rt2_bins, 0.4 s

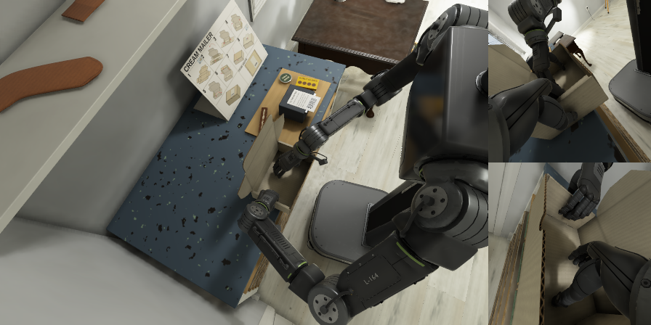R 388 24 814, 6 -4 -100, 70 71 1, 70, tips 11 -2 105, 18 81 105, 3 79 105, -10 81 102, -23 81 89. L 405 174 834, -3 -4 -100, 13 99 -4, 3, tips 13 -33 102, 18 -49 105, 4 -50 104, -10 -51 101, -22 -52 91. Base. Camera 313 391 1759, 25 -34 -91, -94 -31 -14

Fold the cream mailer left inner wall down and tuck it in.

0 127 128 128 128 128 128 41 128 128 128 128 128 128 128 128 128 128 128 128 128 128 128 127 128 121 133 128 128 254 129 128 126 128 128 128 128 128 128 128 128 128 128 128 128 128 128 128
